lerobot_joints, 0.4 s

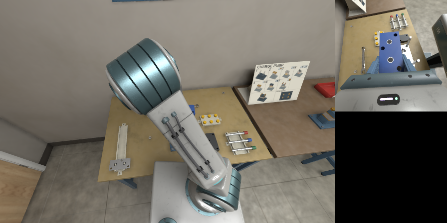R joints -67 31 -36 119 -23 60 -45, 414 108 254, 4 -69 -72, -100 -5 0, 58. Torso joints 606. Base. Camera -2 153 808, 59 2 -80, 3 -100 0
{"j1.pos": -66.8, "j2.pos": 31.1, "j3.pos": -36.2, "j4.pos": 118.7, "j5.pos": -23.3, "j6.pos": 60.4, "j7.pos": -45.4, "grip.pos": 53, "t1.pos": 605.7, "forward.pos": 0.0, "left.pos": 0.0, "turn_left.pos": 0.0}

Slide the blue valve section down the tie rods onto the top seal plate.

{"j1.pos": -69.2, "j2.pos": 30.7, "j3.pos": -35.3, "j4.pos": 121.0, "j5.pos": -26.8, "j6.pos": 57.3, "j7.pos": -44.9, "grip.pos": 43, "t1.pos": 606.2, "forward.pos": 0.0, "left.pos": 0.0, "turn_left.pos": 0.0}
